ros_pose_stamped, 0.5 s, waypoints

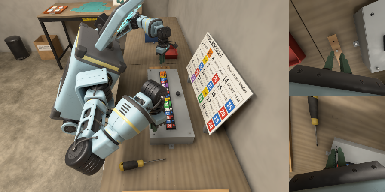R 284 -465 970, 1 0 -100, -28 96 0, 8. L 508 113 928, -1 0 -100, -72 -69 0, 20. Base. Camera 160 -884 1565, 15 72 -68, 97 -23 -2
right_pose: {position: {x: 0.2841, y: -0.4646, z: 0.9704}, orientation: {x: -0.143, y: 0.990, z: -0.001, w: 0.005}}
right_gripper: {position: 0.0077}
left_pose: {position: {x: 0.5076, y: 0.1131, z: 0.9275}, orientation: {x: -0.920, y: 0.392, z: 0.003, w: 0.001}}
left_gripper: {position: 0.0197}
base: {forward: 0.0000, left: 0.0000, turn_left: 0.000}

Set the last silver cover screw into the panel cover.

right_pose: {position: {x: 0.2861, y: -0.4654, z: 0.9660}, orientation: {x: -0.143, y: 0.990, z: 0.000, w: 0.005}}
right_gripper: {position: 0.0000}
left_pose: {position: {x: 0.5084, y: 0.1122, z: 0.9086}, orientation: {x: -0.920, y: 0.392, z: 0.007, w: 0.003}}
base: {forward: -0.0001, left: -0.0001, turn_left: 0.000}
